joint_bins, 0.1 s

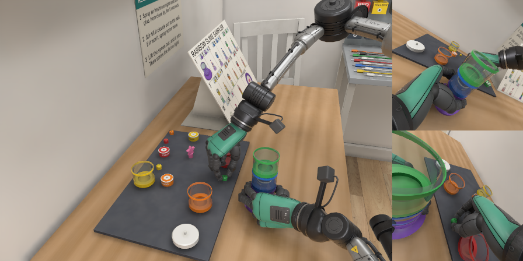R joints 113 59 -123 111 65 -34 37, 533 -177 25, 0 0 -100, 87 50 0, 3, tips 15 33 125, 16 58 126, 6 44 68, -10 41 60, -21 40 54. L joints 38 34 -68 116 -11 -31 129, 445 -115 39, 9 -93 -36, -99 -10 2, 39, tips 15 -16 124, 24 -68 125, 6 -73 125, -10 -44 55, -22 -42 51. Torso joints 193. Base. Camera 536 456 558, 9 -84 -53, -100 -7 -4

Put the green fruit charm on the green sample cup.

132 131 129 130 133 125 124 0 128 128 128 128 128 128 128 128 128 128 128 128 128 128 128 128 128 128 128 128 128 128 65 128 128 128 128 128 128 128 128 128 128 128 128 128 128 128 128 128 128 128
